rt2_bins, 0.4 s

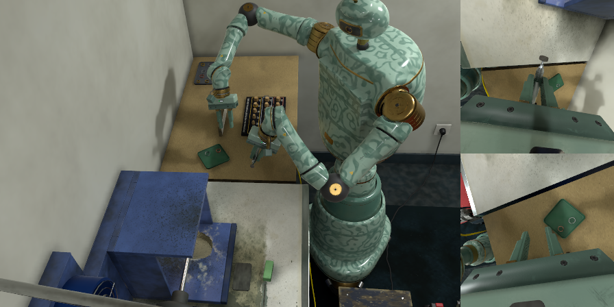R 480 -234 169, 12 41 -90, 83 -54 -13, 32. L 460 13 209, 29 -23 -93, 73 -57 37, 15. Base. Camera 851 1018 1358, -20 -67 -72, -92 38 -10

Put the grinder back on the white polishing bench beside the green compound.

0 172 108 76 73 140 157 180 131 202 118 136 141 134 255 128 128 128
